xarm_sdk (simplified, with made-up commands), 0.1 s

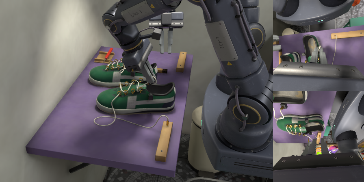R 322 -37 201, -11 46 -88, -98 -19 2, 13. L 353 62 148, -41 -16 -90, 14 96 -23, 5. Base. Camera 210 913 645, 18 -82 -54, -98 -22 0
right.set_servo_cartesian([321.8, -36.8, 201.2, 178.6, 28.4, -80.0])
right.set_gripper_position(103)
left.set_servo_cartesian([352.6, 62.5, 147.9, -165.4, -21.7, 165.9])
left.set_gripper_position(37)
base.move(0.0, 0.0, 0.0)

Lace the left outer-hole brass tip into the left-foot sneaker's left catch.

right.set_servo_cartesian([318.4, -39.0, 204.3, 179.6, 27.3, -79.6])
left.set_servo_cartesian([349.3, 57.9, 144.7, -174.1, -31.2, 181.8])
left.set_gripper_position(0)
